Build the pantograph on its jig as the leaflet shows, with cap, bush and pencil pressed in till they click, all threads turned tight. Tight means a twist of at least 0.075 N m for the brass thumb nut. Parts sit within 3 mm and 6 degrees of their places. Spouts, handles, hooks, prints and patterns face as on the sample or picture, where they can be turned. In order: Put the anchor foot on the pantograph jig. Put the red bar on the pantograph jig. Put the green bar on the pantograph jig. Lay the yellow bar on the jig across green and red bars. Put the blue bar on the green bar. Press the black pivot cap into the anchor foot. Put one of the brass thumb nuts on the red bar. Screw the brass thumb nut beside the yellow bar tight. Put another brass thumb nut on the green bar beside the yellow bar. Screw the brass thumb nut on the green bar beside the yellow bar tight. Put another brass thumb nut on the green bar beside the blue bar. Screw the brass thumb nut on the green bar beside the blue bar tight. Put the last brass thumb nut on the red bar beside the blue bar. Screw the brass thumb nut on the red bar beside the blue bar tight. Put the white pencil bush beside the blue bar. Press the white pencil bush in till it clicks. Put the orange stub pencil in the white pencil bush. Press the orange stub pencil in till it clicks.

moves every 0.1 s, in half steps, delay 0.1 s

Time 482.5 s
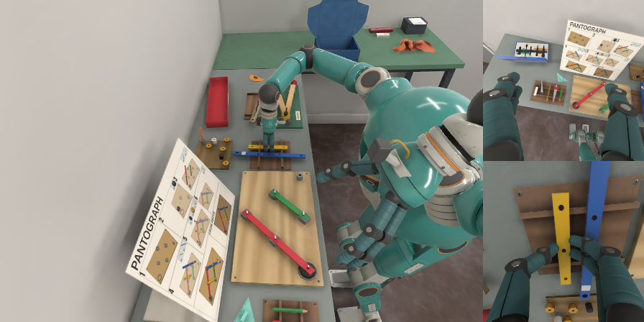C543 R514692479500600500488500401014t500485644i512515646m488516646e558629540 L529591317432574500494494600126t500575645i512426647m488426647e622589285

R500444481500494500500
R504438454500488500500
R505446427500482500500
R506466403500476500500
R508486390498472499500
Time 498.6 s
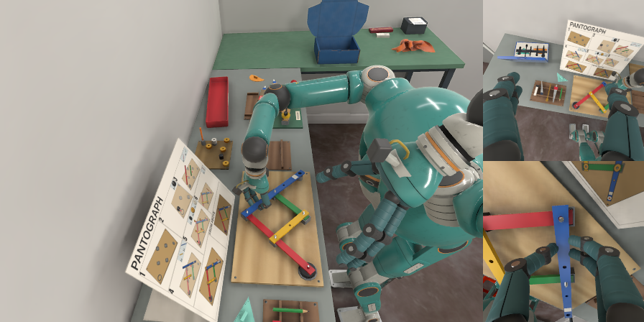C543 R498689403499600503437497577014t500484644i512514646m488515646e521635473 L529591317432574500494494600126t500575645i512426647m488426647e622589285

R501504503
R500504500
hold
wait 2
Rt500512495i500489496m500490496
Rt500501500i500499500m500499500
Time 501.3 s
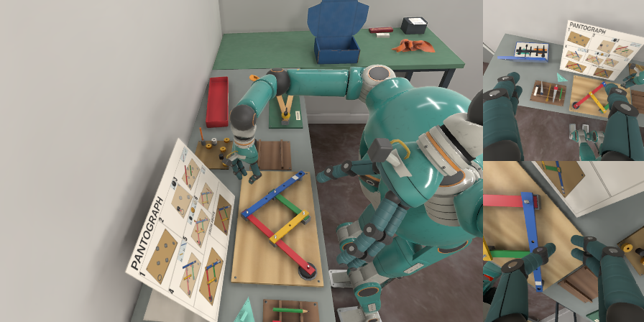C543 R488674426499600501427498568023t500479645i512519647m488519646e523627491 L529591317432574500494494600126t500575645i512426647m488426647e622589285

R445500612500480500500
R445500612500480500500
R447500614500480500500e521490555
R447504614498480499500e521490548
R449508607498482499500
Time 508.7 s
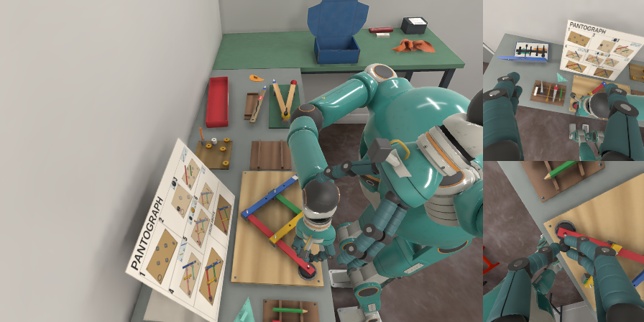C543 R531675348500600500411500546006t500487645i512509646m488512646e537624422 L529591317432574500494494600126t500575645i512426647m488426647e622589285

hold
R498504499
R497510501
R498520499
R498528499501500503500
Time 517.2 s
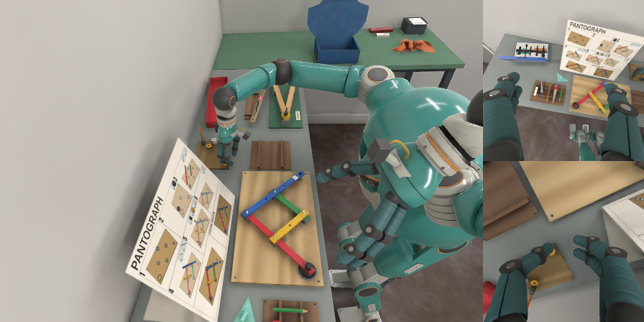C543 R475676452500600500464500407030t500476646i512523647m488523646e527626504 L529591317432574501494494600126t500575645i512426647m488426647e622589285

R468524560499470502500
R481520533502482501500
R492512512
hold
R501502498500500500500
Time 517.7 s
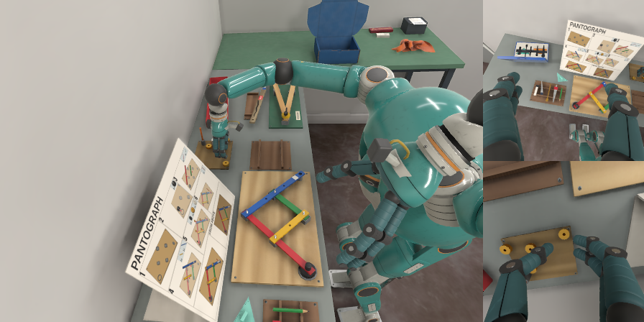C543 R470680461500600500478500402030t500476646i512523647m488523646e528628507 L529591317432574500494494600126t500575645i512426647m488426647e622589285

hold
hold
R500500500
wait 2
R500506500500492500500
R503514499500484500500
R503528499500482500500
R502540501500484500500
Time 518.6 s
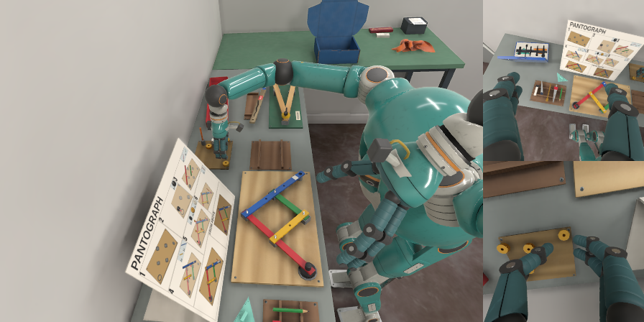C543 R470682461500600500486500401030t500476646i512523647m488523646e529629507 L529591317432574500494494600126t500575645i512426647m488426647e622589285

R500546500
R501546498
R500532500
R500520500
hold
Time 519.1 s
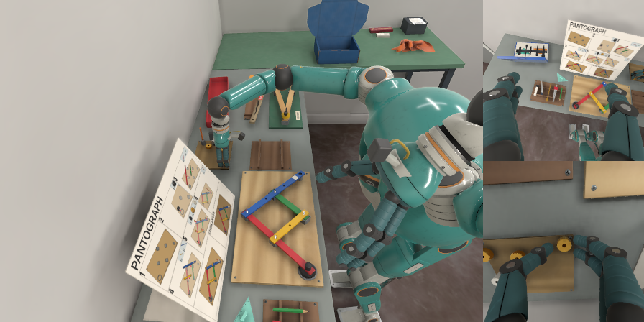C543 R471692461500600500491500400030t500476646i512523647m488523646e529634507 L529591317432574500494494600126t500575645i512426647m488426647e622589285

hold
Rt500504500i500496500m500496500
Rt500505500i500495500
Rt500505500i500495500m500496500
Rt500505500i500495500m500496500
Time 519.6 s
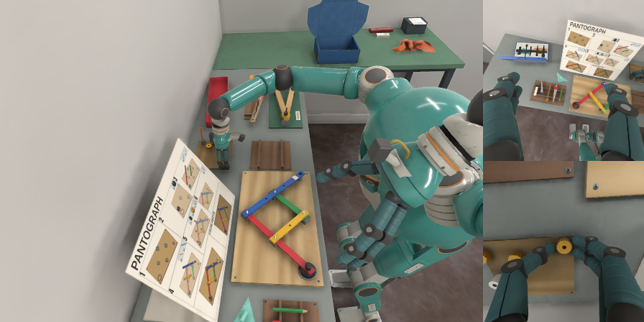C543 R471693461500600500491500400023t500480646i512519647m488520646e529634507 L529591317432574500494494600126t500575645i512426647m488426647e622589285

Rt500505500i500495500m500496500
Rt500505500i500495500m500496500
Rt500501500i500499500m500499500
Rt500505498i500497499m500497499
Rt500509496i500494497m500494498
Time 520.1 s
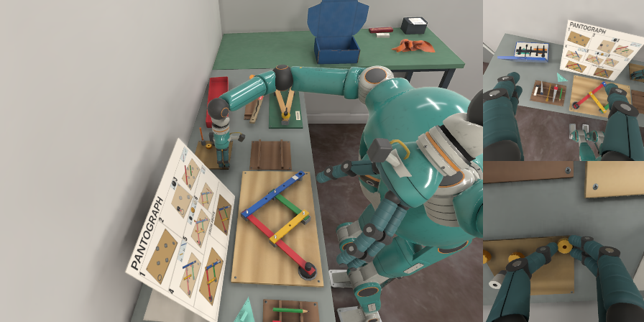C543 R471693461500600500491500400017t500483646i512516647m488518647e529634507 L529591317432574500494494600126t500575645i512426647m488426647e622589285

Rt500512495i500491497m500491497
Ri500492497
Ri500491497
hold
hold
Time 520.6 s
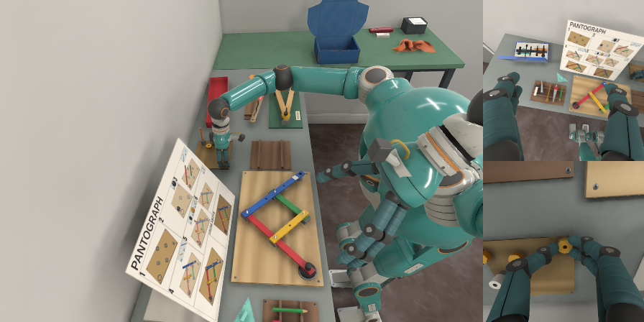C543 R471693461500600500491500400014t500484645i512515647m488516646e529634507 L529591317432574500494494600126t500575645i512426647m488426647e622589285

R500492500
R501480498500498500500
R504458493500492500500e500474500
R510438481500482500500i500491497m500494498e496464495
R521426454499460502500
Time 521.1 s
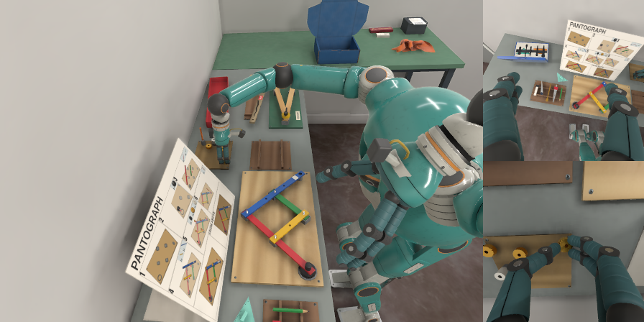C543 R471684459500600500497500400010t500487644i512514647m488514646e529629507 L529591317432574500494494600126t500575645i512426647m488426647e622589285

R534428427500436500500
R541434405500418500500
R546448394500408500500
R551472390500404500500e480484436
R551490390500402500500e482492433
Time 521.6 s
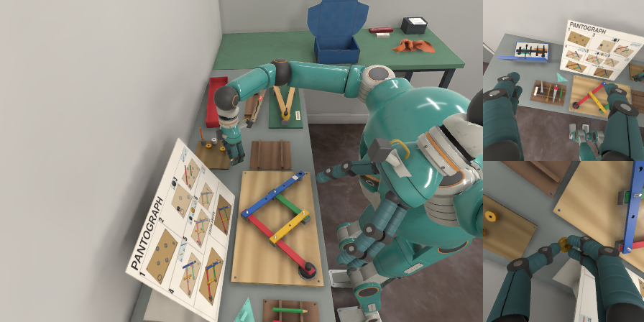C543 R482669434500600500566500425010t500487644i512514647m488514646e524623495 L529591317432574500494494600126t500575645i512426647m488426647e622589285

R550498387497402501500e482498426
R549500389497404501500e486502424
R549498389497402501500e488498416
R549500389500402500500t500507498i500490496
R551500390500404500500
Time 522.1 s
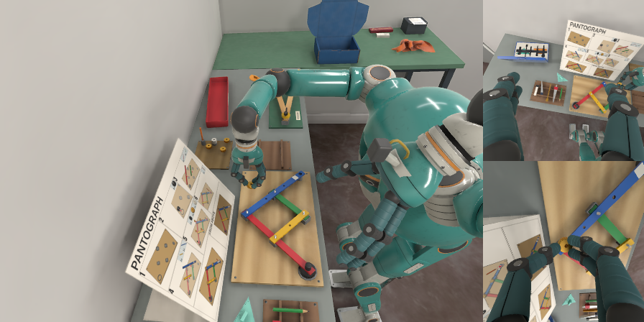C543 R495669403500600500600500507010t500487644i512514647m488514646e520623473 L529591317432574500494494600126t500575645i512426647m488426647e622589285

R551500390497404501500
R549504393497406501500
R545508398497410501500
R537516414497426501500e519498424
R527524441497448501500
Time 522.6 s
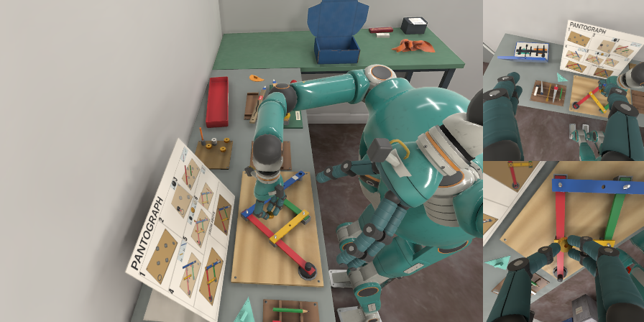C543 R508671375500600500563500578010t500487645i512514647m488514646e524623448 L529591317432574500494494600126t500575645i512426647m488426647e622589285

R515520469499470502500
R505514489500488500500
hold
hold
hold
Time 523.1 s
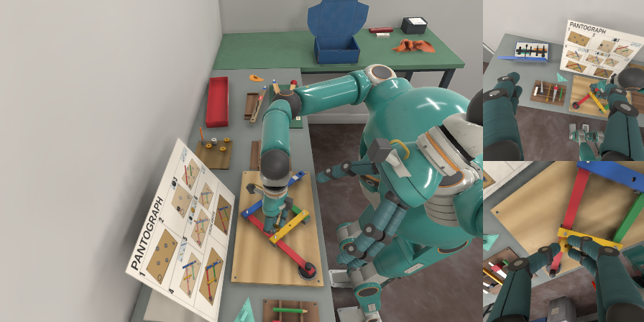C543 R510674371500600500551500586010t500487645i512514647m488514646e525624444 L529591317432574500494494600126t500575645i512426647m488426647e622589285

hold
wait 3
R502504501498500503500
R502508504493500507500
R504520508488500511500
R508530510483500515500
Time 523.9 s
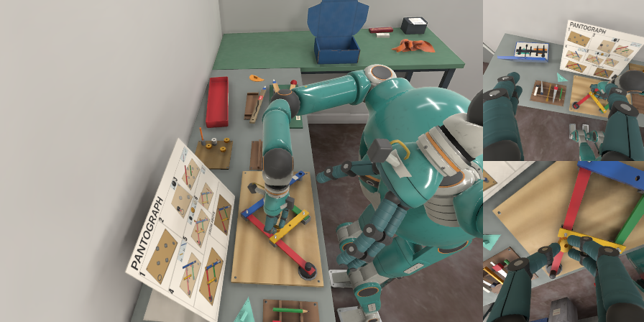C543 R510677372495600495551507586010t500487645i512514647m488514646e523626448 L529591317432574501494494600126t500575645i512426647m488426647e622589285

R507534507485500512500
R505528503491500506500
R500520500
R497514498
R497510498
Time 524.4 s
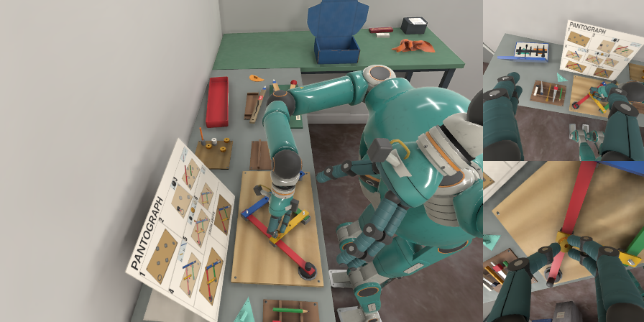C543 R511682372489599488550516585010t500487645i512514647m488514646e522630454 L529591317432574500494494600126t500575645i512426647m488426647e622589285

R499510497t500506498i500489495
R502510497500500500500
R501512498
R499512502
hold
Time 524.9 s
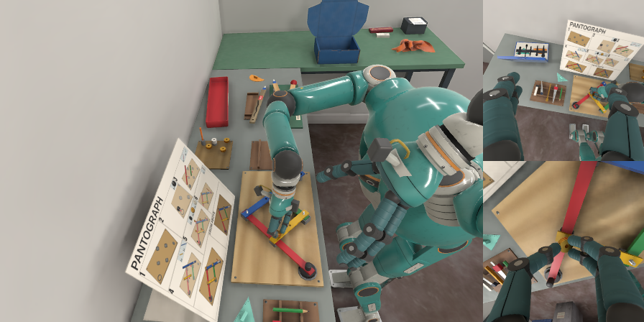C543 R511683372489599487550517585009t500488644i512514646m488514646e522631454 L529591317432574500494494600126t500575645i512426647m488426647e622589285

R496510499
R494510498
R495512497
R501508496
R501508496
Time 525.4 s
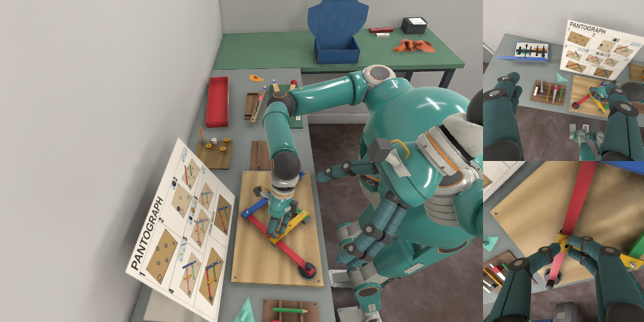C543 R511684373489599488550516585010t500487645i512514646m488514646e522631454 L529591317432574500494494600126t500575645i512426647m488426647e622589285

R499510497
R499512497
R499514497
hold
R499514497
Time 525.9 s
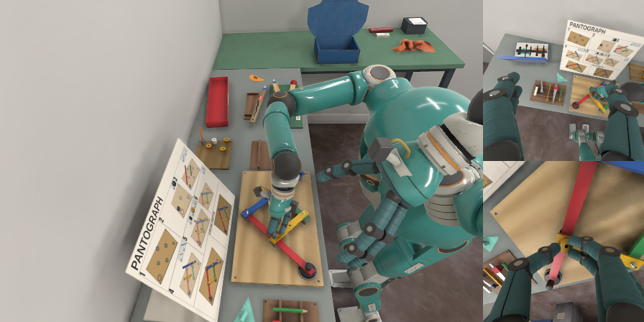C543 R511684373489599488550517585010t500487645i512514646m488514646e522631454 L529591317432574500494494600126t500575645i512426647m488426647e622589285

hold
hold
R499502497
R499492497
R499480497
R499468497t500509496i500492498
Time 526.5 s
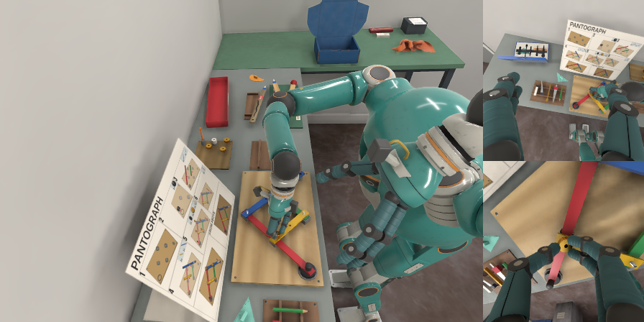C543 R511682372489599488550516585010t500486645i512514646m488514646e522630454 L529591317432574500494494600126t500575645i512426647m488426647e622589285

R500464500
R500468500
R497478498505500496500
R495486497511500490500
R496492495513500487500
